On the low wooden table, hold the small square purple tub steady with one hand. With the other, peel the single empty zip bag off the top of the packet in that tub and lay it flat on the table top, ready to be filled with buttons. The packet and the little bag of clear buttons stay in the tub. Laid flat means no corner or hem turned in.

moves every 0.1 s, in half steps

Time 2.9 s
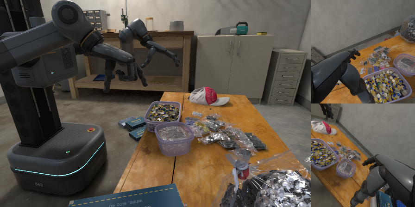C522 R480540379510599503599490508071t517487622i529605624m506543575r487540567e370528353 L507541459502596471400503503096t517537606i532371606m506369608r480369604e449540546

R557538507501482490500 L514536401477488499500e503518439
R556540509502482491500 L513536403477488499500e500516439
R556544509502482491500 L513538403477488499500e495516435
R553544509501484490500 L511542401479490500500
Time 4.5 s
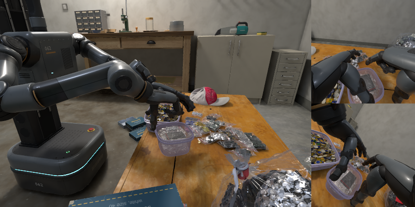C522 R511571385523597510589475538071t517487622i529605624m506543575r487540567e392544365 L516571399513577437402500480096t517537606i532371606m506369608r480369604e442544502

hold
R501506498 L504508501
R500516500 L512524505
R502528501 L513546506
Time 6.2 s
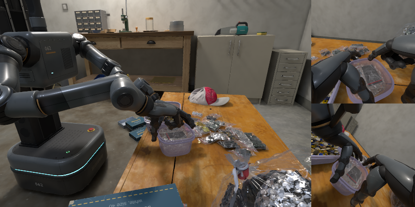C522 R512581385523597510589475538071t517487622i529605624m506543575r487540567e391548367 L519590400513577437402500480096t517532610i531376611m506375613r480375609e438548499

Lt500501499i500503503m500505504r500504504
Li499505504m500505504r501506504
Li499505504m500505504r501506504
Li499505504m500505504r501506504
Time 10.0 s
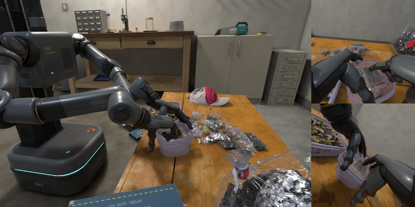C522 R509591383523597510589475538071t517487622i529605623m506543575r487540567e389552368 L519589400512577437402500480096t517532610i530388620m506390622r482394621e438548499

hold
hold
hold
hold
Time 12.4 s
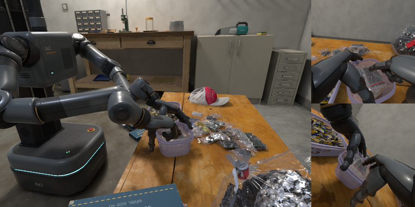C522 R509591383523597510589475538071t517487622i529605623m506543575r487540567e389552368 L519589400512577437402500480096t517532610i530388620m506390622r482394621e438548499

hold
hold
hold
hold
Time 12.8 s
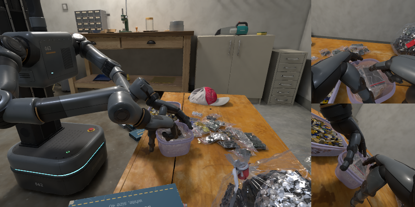C522 R509591383523597510589475538071t517487622i529605623m506543575r487540567e389552368 L519589400512577437402500480096t517532610i530388620m506390622r482394621e438548499

hold
hold
hold
hold
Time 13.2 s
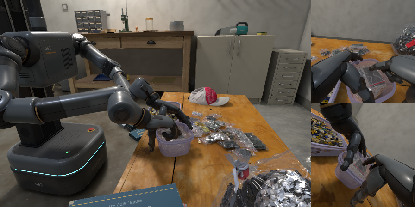C522 R509591383523597510589475538071t517487622i529605623m506543575r487540567e389552368 L519589400512577437402500480096t517532610i530388620m506390622r482394621e438548499

hold
hold
hold
hold
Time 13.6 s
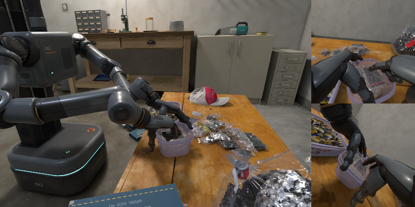C522 R509591383523597510589475538071t517487622i529605623m506543575r487540567e389552368 L519589400512577437402500480096t517532610i530388620m506390622r482394621e438548499

hold
hold
hold
hold
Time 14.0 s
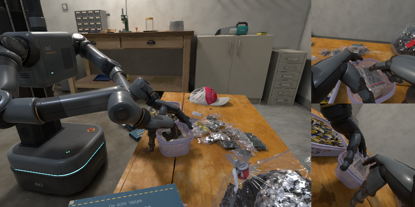C522 R509591383523597510589475538071t517487622i529605623m506543575r487540567e389552368 L519589400512577437402500480096t517532610i530388620m506390622r482394621e438548499

hold
hold
hold
hold
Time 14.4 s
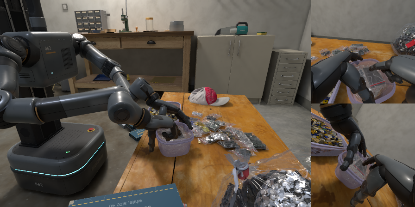C522 R509591383523597510589475538071t517487622i529605623m506543575r487540567e389552368 L519589400512577437402500480096t518532610i530388620m506390622r482394621e438548499

hold
hold
hold
hold
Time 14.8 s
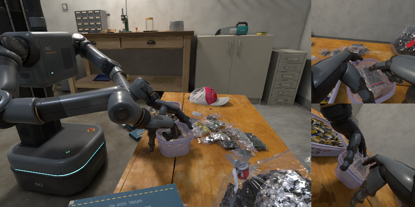C522 R509591383523597510589475538071t517487622i529605623m506543575r487540567e389552368 L519589400512577437402499480096t518532610i530388620m506390622r482394621e438548499

hold
hold
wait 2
R500502500
R498504499
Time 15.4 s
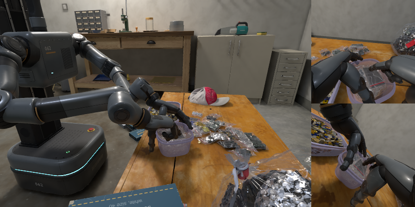C522 R509591383523597510589475538071t517487622i529605623m506543575r487540567e389552368 L519589400512577437402500480096t518532610i530388620m506390622r482394621e438548499

R496506499
R494504498
R496504499
hold
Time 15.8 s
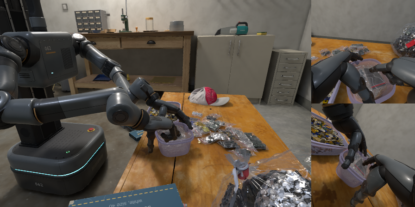C522 R508592383523597510589475538071t517487622i529605623m506543575r487540567e388552368 L519589400512577437402499480096t518532610i530388620m506390622r482394621e438548499

hold
hold
hold
R500500500
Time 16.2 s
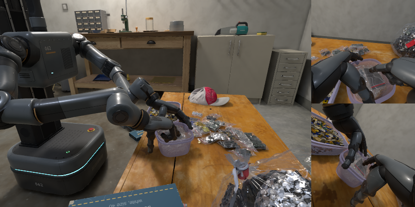C522 R508592383523597510589475538071t517487622i529606623m506543575r487540567e388552368 L519589400512577437402499480096t518532610i530388620m506390622r482394621e438548499

hold
Ri500498500
Ri500497501
Ri499496501
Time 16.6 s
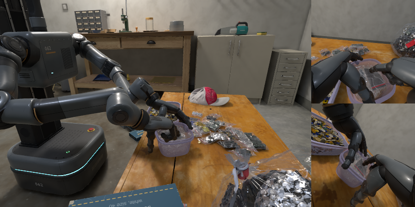C522 R508592383523597510589475538071t517487622i529604624m506543575r487540567e388552368 L519589400512577437402499480096t518532610i530388620m506390622r482394621e438548499

Ri499495502
Ri499494502
Ri499494502
Ri499494501
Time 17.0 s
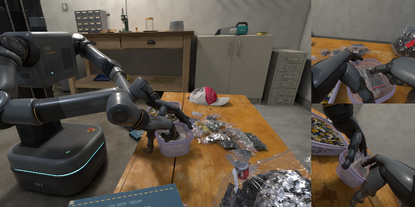C522 R508592383523597510589475538068t517487622i528599625m506543575r487540567e388552368 L519589400512577437402499480096t518532610i530388620m506390622r482394621e438548499

hold
hold
hold
hold
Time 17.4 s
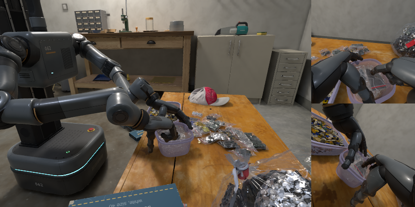C522 R508592383523597510589475538066t517487622i528596626m506543575r487540567e388552367 L519589400512577437402499480096t518532610i530388620m506390622r482394621e438548499

hold
hold
Ri500498501
hold
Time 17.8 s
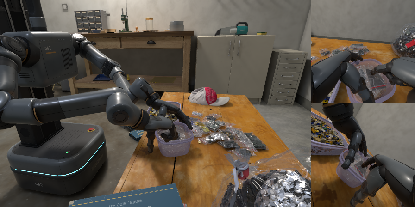C522 R508592383523597510589475538066t517487622i528596626m506543575r487540567e388552367 L519589400512577437402499480096t518532610i530388620m506390622r482394621e438548499

hold
hold
Ri500499500
Ri500500499
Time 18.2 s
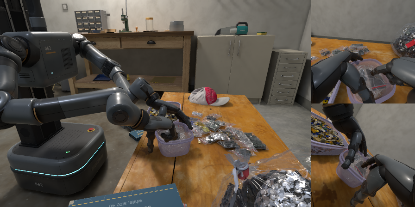C522 R508592383523597510589475538066t517487622i528595626m506543575r487540567e388552367 L519589400512577437402499480096t518532610i530388620m506390622r482394621e438548499

Ri500501499
hold
Ri500501500
hold
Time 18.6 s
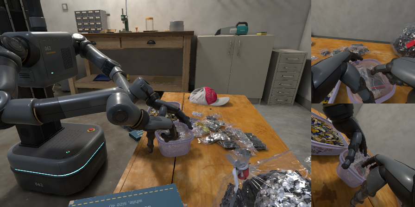C522 R508592383523597510589475538067t517487622i528597625m506543575r487540567e388552367 L519589400512577437402499480096t518532610i530388620m506390622r482394621e438548499

Ri500499501
Ri500498501
hold
hold
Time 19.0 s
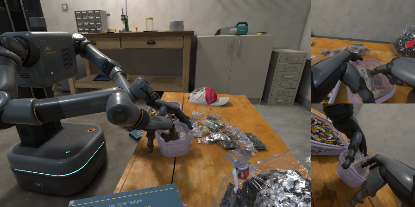C522 R508592383523597510589475538066t517487622i528596626m506543575r487540567e388552367 L519589400512577437402499480096t518532610i530388620m506390622r482394621e438548499

Ri500499500
Ri500500499
hold
Ri500501500
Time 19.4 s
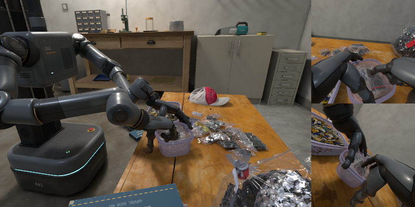C522 R508592383523597510589475538066t517487622i528596625m506543575r487540567e388552367 L519589400512577437402499480096t518532610i530388620m506390622r482394621e438548499

hold
hold
Ri500499500
hold
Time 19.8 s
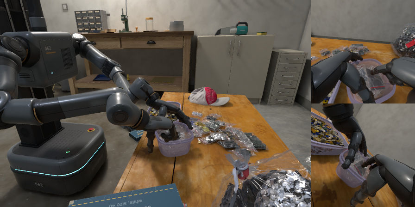C522 R508592383523597510589475538067t517487622i528597626m506543575r487540567e388552367 L519589400512577437402499480096t518532610i530388620m506390622r482394621e438548499

hold
hold
hold
hold
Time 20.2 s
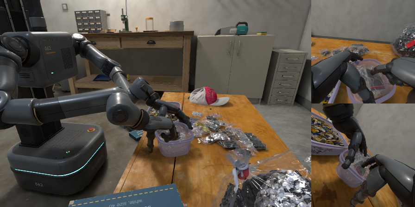C522 R508592383523597510589475538067t517487622i528597626m506543575r487540567e388552367 L519589400512577437402499480096t518532610i530388620m506390622r482394621e438548499

Ri500499500
hold
hold
hold
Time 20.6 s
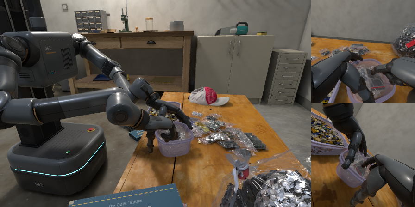C522 R508592383523597510589475538066t517487622i528596626m506543575r487540567e388552367 L519589400512577437402499480096t518532610i530388620m506390622r482394621e438548499

Ri500498501
hold
hold
hold
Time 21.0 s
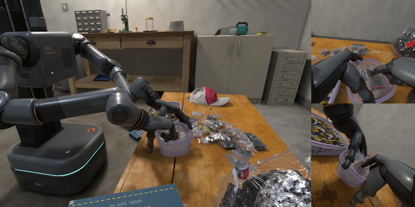C522 R508592383523597510589475538066t517487622i528595626m506543575r487540567e388552367 L519589400512577437402499480096t518532610i530388620m506390622r482394621e438548499

hold
Ri500500499
Ri500501500
R500500500
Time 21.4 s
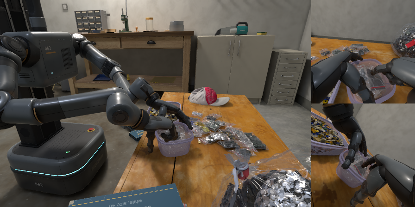C522 R508592383523597510589475538067t517487622i528596626m506543575r487540567e388552367 L519589400512577437402499480096t518532610i530388620m506390622r482394621e438548499

R500494500i500501500
R500488500
R503480500i500501499
R506478500i500504499
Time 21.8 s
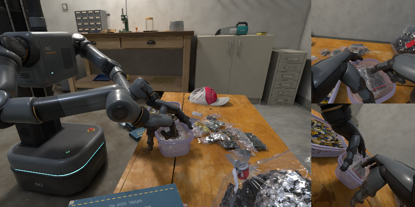C522 R509589383523597510589475538067t517487622i528597626m506543575r487540567e388551367 L519589400512577437402499480096t518532610i530388620m506390622r482394621e438548499

R504484498i501507498
Ri501507498
Ri500505499
hold
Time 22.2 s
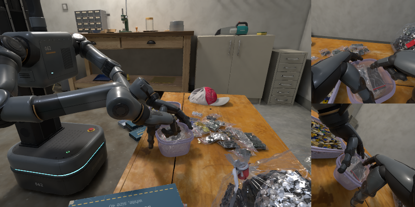C522 R509588383523597510589475538071t517487622i529605624m506543575r487540567e388550367 L519589400512577437402499480096t518531610i530388620m506390622r482394621e438548499

Ri500501500
hold
hold
hold
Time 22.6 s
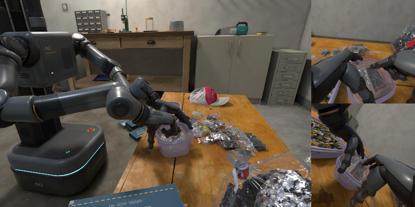C522 R509588383523597510589475538071t517487622i529605624m506543575r487540567e388550367 L519589400512577437402499480096t518531610i530388620m506390622r482394621e438548499

hold
hold
hold
R500490500
R502476501500500503500
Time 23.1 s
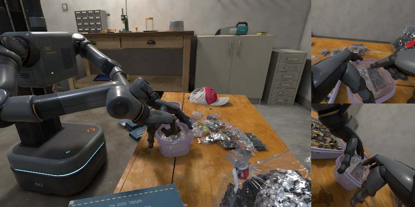C522 R509586383523597510589475538071t517487622i529605624m506543575r487540567e388550367 L519589400512577437402499480096t518531610i530388620m506390622r482394621e438548499

R509466505502500513500
R518464507504500522500
R521470510508502528500
R521476510506502529500
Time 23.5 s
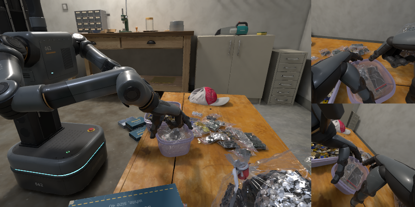C522 R512580384506599513593489536071t517487622i529605624m506543575r487540567e397545368 L519589400512577437402499480096t518531610i530388620m506390622r482394621e438548499

R522484511506502529500
R522486511505502528500
R519492511506500526500
R518492510506500524500
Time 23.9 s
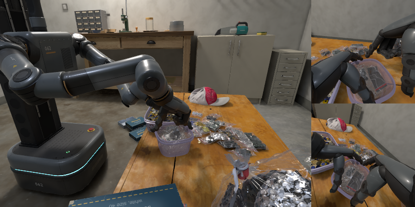C522 R515577387486597518593507536071t517487622i529605624m506543575r487540567e410537376 L519589400512577437402499480096t518531610i530388620m506390622r482394621e438548499

R516496506503500521500
R512496505501502514500
R505498504501502508500
R502500501500500503500 Lt497495504i500506503
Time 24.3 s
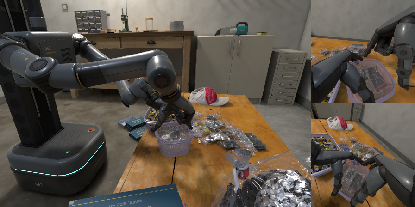C522 R517576388477595519592515535071t517487622i529605624m506543575r487540567e419531383 L519589400512577437402499480096t518531610i530388620m506390622r482394621e438548499

hold
hold
hold
hold
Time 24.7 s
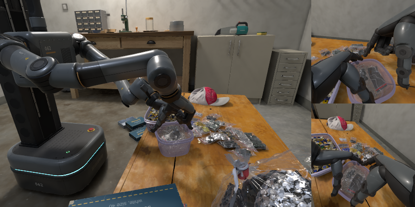C522 R517576388477596519592515535071t517487622i529605624m506543575r487540567e419531384 L519589400512577437402500480096t517531611i530388621m506390622r482394621e438548499

hold
Rm500500504
Rm500502520
Ri500501500m500523541
Rm500556544 Lt499495502i500505502m500502501
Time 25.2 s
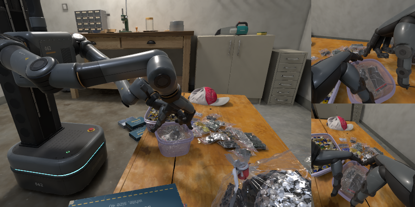C522 R517576388477596519592515535076t517487622i529605624m506552606r487540567e419531384 L519589400512577437402500480096t517531611i530388621m506390622r482394621e438548499

Rm500555529
Rm500541510
Rm500519500
Rm500509499
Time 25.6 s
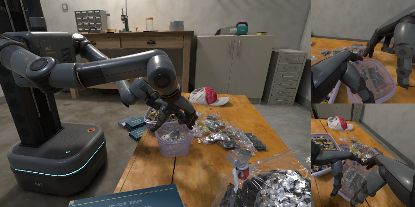C522 R517576388477596519592515535096t517487622i529606623m506605625r487540567e419531384 L519589400512577437402500480096t517532610i530388621m506390623r482394621e438548499

hold
hold
hold
hold
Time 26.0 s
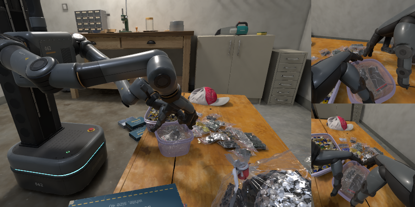C522 R517576388477596519592515535096t517487622i529606623m506607625r487540567e419531384 L519589400512577437402500480096t517532610i530388621m506390623r482394621e438548499

hold
hold
R503504500497502500500t500505501i499491501m500494500
R506506500496504499500t500511502i499485501m500489500
R507508501496504499500i499486501m500488500
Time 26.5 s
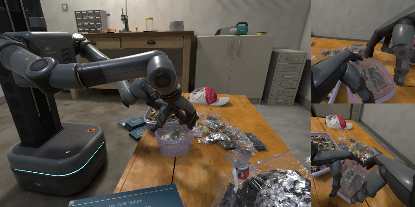C522 R517577388478596518593515534092t517492623i528597625m506602625r487540567e419531384 L519589400512577437402500480096t517532610i530388621m506390623r482394621e438548499

R507508504497504500500t500512501i499488500m500488500 Lt500494504m500501500
R507506504497506500500t500511500i499488500m500488500
R509506502494506500500t500510500i499489500m500488500
R507508501494504500500t500510500i499488500m500488500
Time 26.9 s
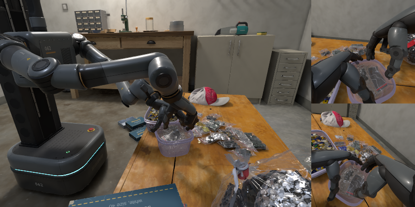C522 R519578388479596516594516530063t517506624i527582625m506587625r487540567e419531385 L519589400512577437402500480096t518531611i530388621m506390623r482394621e438548499

R507508504496504499500t500511500i499488500m500488500
R507508501496506499500t500510500i499488500m500488500
R507508501496506499500t500509500i499494500m500488500
R507506501496504499500t500509500i499494500m500490500 L502504501
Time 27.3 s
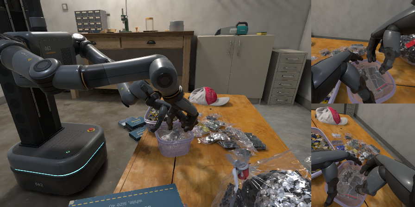C522 R521580389480597513595516526037t517517624i525569625m506572625r487540567e420532385 L519589400512577437402500480096t518531611i530388621m506390623r482394621e438548499

R506506502496504499500t500510500m500495500
R504504501497502500500t500501499
Rt500505499i500496499m500496499r500500498
Rt500504500i500500499m500499500r500501500
